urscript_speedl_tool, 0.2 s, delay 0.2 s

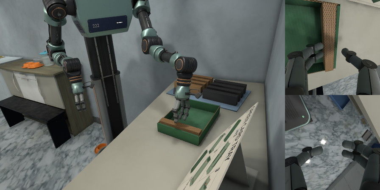R -348 441 805, 11 95 -28, 24 -30 -92, 40, tips 0 -29 130, 12 28 131, -12 28 131. L 125 451 681, -16 96 -24, -59 -29 -75, 43, tips 0 30 146, 12 -29 147, -12 -29 147. Base. Camera 547, -4 43 90, 100 9 0

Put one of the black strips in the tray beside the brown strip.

speedl(in_tool([0.000, 0.000, 0.000, 0.00, 0.00, 0.00]), a=5) # right
rq_move(175) # right
set_thumb([0.000, 0.000, 0.000]) # right
set_index([0.000, 0.000, 0.000]) # right
set_middle([0.000, 0.000, 0.000]) # right
speedl(in_tool([0.021, -0.126, -0.122, 0.08, -0.01, 0.02]), a=5) # left
rq_move(168) # left
set_thumb([0.000, 0.000, 0.000]) # left
set_index([0.000, 0.000, 0.000]) # left
set_middle([0.000, 0.000, 0.000]) # left
set_base([0.000, 0.000, 0.00])
